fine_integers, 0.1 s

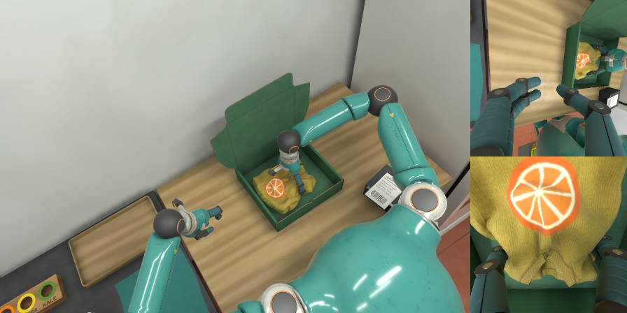R 464 -80 21, 0 1 -100, 100 1 0, 125, tips 0 -69 147, 12 72 147, -12 75 145. L 400 248 212, 18 -42 -89, 0 -91 42, 24, tips 0 21 145, 12 -20 146, -12 -20 147. Base. Camera -66 297 1189, 52 -19 -83, -54 -83 -15
46397,-7996,2140,-22046,-22293,-28,12481,0,-6856,14729,1151,7197,14673,-1152,7472,14489,40042,24797,21216,26955,554,2494,2408,0,2123,14505,1151,-2032,14650,-1152,-1957,14677,0,0,0

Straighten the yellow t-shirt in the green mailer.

46341,-8105,1546,-22058,-22297,37,10981,0,-6456,14729,1152,6497,14773,-1152,7346,14609,40101,24791,21212,26956,555,2490,2439,0,2132,14502,1152,-2075,14646,-1151,-1967,14672,-1,-7,-2
